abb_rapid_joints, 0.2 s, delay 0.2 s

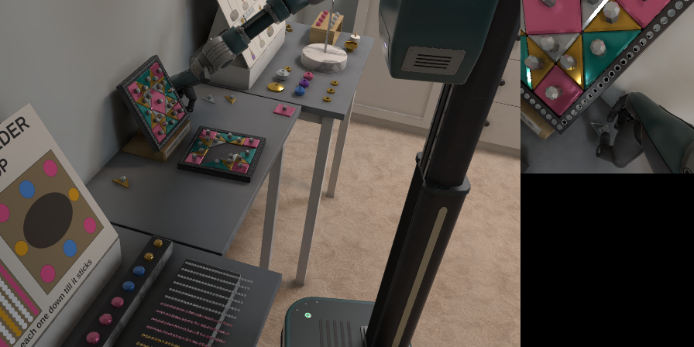R joints 48 56 -85 76 27 -24 64, 574 -342 809, 6 1 -100, 100 -6 5, 9, tips 17 30 107, 18 64 108, 6 43 74, -10 40 66, -21 39 59. Torso joints 827. Base. Camera 333 1042 1640, -1 -80 -60, -100 -5 8
MoveAbsJ [47.6,56.1,-85.5,75.7,27.5,-24.4,64.5], vmax, fine, tool0;
g_MoveTo 9.0;
Set_thumb [17.4,29.9,106.7];
Set_index [18.2,64.4,108.0];
Set_middle [6.4,43.5,73.9];
Set_ring [-9.8,40.1,66.0];
Set_little [-21.2,39.3,59.2];
Set_torso [827.5];
Set_base [0.0,0.0,0.0];

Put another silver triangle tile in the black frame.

MoveAbsJ [46.8,55.4,-85.1,74.4,26.7,-23.8,64.8], vmax, fine, tool0;
g_MoveTo 2.0;
Set_thumb [17.6,33.6,106.6];
Set_index [18.9,55.7,108.4];
Set_middle [6.4,43.5,73.5];
Set_ring [-9.8,40.2,65.8];
Set_little [-21.0,39.2,59.1];
Set_base [-0.1,0.0,0.0];
